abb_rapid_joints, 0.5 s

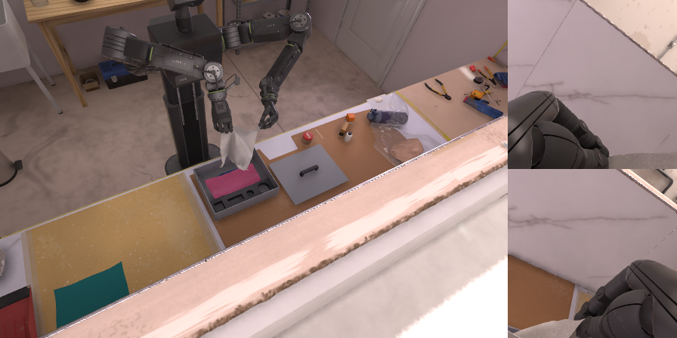R joints 140 20 -125 100 94 -63 94, 551 -54 434, 7 12 -99, 95 -30 3, 0, tips 13 37 105, 20 43 106, 4 41 106, -11 38 102, -23 40 92. L joints 123 55 -144 130 153 39 31, 524 108 355, 35 -91 -21, -93 -36 0, 0, tips 12 -36 105, 17 -42 105, 4 -40 106, -10 -38 102, -23 -40 92. Torso joints 836. Base. Camera 1190 -386 1248, -46 33 -83, 50 86 7
T_ROB_R: MoveAbsJ [140.2,19.9,-124.5,100.0,94.4,-63.0,94.5], vmax, fine, tool0;
T_ROB_R: g_MoveTo 0.0;
T_ROB_R: Set_thumb [12.6,36.8,105.3];
T_ROB_R: Set_index [19.7,43.3,105.9];
T_ROB_R: Set_middle [3.6,40.6,106.1];
T_ROB_R: Set_ring [-10.5,37.9,101.8];
T_ROB_R: Set_little [-23.3,40.0,91.6];
T_ROB_L: MoveAbsJ [123.4,55.0,-143.7,130.0,153.2,39.0,31.0], vmax, fine, tool0;
T_ROB_L: g_MoveTo 0.0;
T_ROB_L: Set_thumb [12.3,-36.0,105.3];
T_ROB_L: Set_index [17.1,-41.7,105.3];
T_ROB_L: Set_middle [3.7,-39.6,106.5];
T_ROB_L: Set_ring [-10.3,-38.3,102.4];
T_ROB_L: Set_little [-23.3,-39.9,91.8];
Set_torso [836.4];
Set_base [0.0,0.0,0.0];

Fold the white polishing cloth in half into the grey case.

T_ROB_R: MoveAbsJ [139.3,21.7,-124.9,100.8,93.4,-61.5,90.8], vmax, fine, tool0;
T_ROB_R: Set_thumb [13.9,50.9,100.0];
T_ROB_R: Set_index [17.4,34.5,102.4];
T_ROB_R: Set_middle [3.7,36.1,103.4];
T_ROB_R: Set_ring [-10.5,37.8,101.8];
T_ROB_R: Set_little [-23.6,40.3,92.0];
T_ROB_L: MoveAbsJ [113.5,60.4,-131.3,120.7,136.2,18.8,39.9], vmax, fine, tool0;
T_ROB_L: g_MoveTo 0.1;
T_ROB_L: Set_thumb [14.1,-50.0,100.1];
T_ROB_L: Set_index [16.5,-32.6,101.7];
T_ROB_L: Set_middle [4.1,-34.4,103.6];
T_ROB_L: Set_ring [-10.3,-39.0,102.3];
T_ROB_L: Set_little [-23.2,-40.2,91.7];
